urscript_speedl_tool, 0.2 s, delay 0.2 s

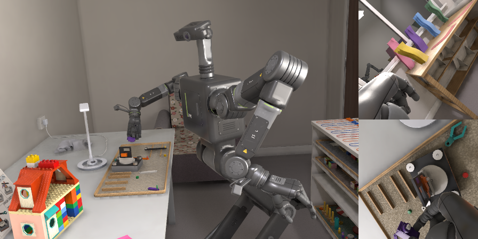R -276 518 1735, 21 24 -95, -28 94 18, 3, tips 15 34 124, 16 58 125, 7 45 63, -10 43 56, -22 42 51. L 305 526 884, 44 89 -9, -76 42 49, 35, tips 15 -12 124, 15 -81 125, 7 -44 74, -10 -41 66, -22 -39 60. Base. Camera 696, -2 24 97, 100 7 0

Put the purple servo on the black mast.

speedl(in_tool([-0.001, 0.109, -0.128, 0.25, 0.57, 0.37]), a=5) # right
rq_move(255) # right
set_thumb([0.000, 0.000, 0.000]) # right
set_index([0.000, 0.000, 0.000]) # right
set_middle([0.000, 0.000, 0.000]) # right
set_ring([0.000, 0.000, 0.000]) # right
set_little([0.000, 0.000, 0.000]) # right
speedl(in_tool([0.000, 0.000, 0.000, 0.00, 0.00, 0.00]), a=5) # left
rq_move(161) # left
set_thumb([0.000, 0.000, 0.000]) # left
set_index([0.000, 0.000, 0.000]) # left
set_middle([0.000, 0.000, 0.000]) # left
set_ring([0.000, 0.000, 0.000]) # left
set_little([0.000, 0.000, 0.000]) # left
set_base([0.000, 0.000, 0.00])
